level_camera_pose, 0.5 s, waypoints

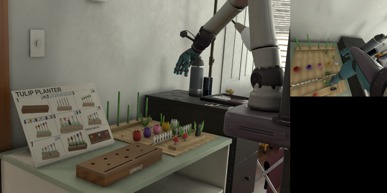R 182 170 1658, -24 97 -8, -31 0 95, 96, tips 15 -12 123, 21 106 124, 4 106 125, -13 107 122, -28 104 102. Base. Camera 495, 1 17 98, 100 -5 0
R546542664476597492469500595096t500500500i500500500m500500500r500500500l500500500 B500500500

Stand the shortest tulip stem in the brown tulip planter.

R545542664476597492469500595096 B504465494
